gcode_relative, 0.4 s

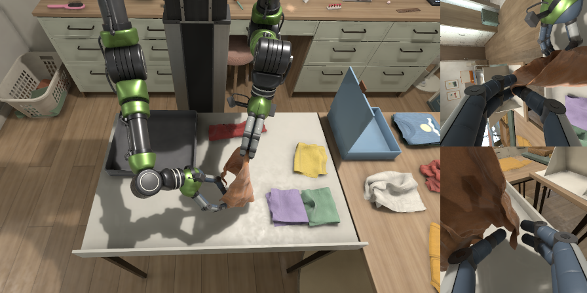R 541 77 139, 34 82 -46, 93 -38 0, 21, tips 0 -20 145, 12 19 147, -12 19 147. L 488 136 331, 81 -26 -52, -49 16 -86, 0, tips 0 5 145, 12 -4 146, -12 -4 147. Base. Camera 828 35 868, -55 5 -83, 4 100 3

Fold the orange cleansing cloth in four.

T1 G91 G1 X0.1 Y0.3 Z0.6 A0.0 B0.0 C0.0 S6.5
T1 M100 (thumb) 0.0 6.2 0.0
T1 M100 (index) 0.0 -5.9 0.1
T1 M100 (middle) 0.0 -5.9 0.1
